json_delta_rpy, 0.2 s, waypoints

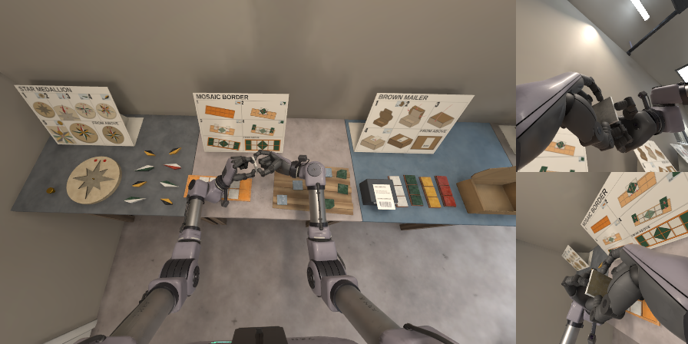R 501 1 244, -25 97 0, 89 23 -38, 27, tips 15 17 109, 23 73 110, 5 45 63, -12 43 56, -28 40 51. L 502 -1 244, 25 -97 -1, -37 -9 -93, 25, tips 15 -19 109, 23 -75 110, 5 -44 65, -12 -42 58, -27 -38 53. Base. Head -2 68. Camera 217 -2 881, 37 -1 -93, -3 -100 0

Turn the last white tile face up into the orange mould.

{"right": {"position": {"x": 0.0, "y": 0.2, "z": -1.5}, "rotation": {"roll": -0.1, "pitch": 0.1, "yaw": 0.0}, "grip": 0.30, "thumb": {"thumb_x": 0.0, "thumb_y": -2.0, "thumb_z": 0.0}, "index": {"index_x": 0.0, "index_y": 0.7, "index_z": 0.1}, "middle": {"middle_x": 0.0, "middle_y": 0.0, "middle_z": -0.1}, "ring": {"ring_x": 0.0, "ring_y": 0.0, "ring_z": -0.1}, "little": {"little_x": 0.2, "little_y": 0.1, "little_z": -0.1}}, "left": {"position": {"x": 0.0, "y": 0.0, "z": -1.0}, "rotation": {"roll": 0.1, "pitch": -0.1, "yaw": 0.0}, "grip": 0.11, "thumb": {"thumb_x": 1.1, "thumb_y": -11.2, "thumb_z": -3.0}, "index": {"index_x": -0.9, "index_y": 10.8, "index_z": -3.6}, "middle": {"middle_x": 0.0, "middle_y": -1.0, "middle_z": -2.0}, "ring": {"ring_x": 0.1, "ring_y": -0.2, "ring_z": -1.4}, "little": {"little_x": 0.0, "little_y": -1.0, "little_z": -2.0}}}
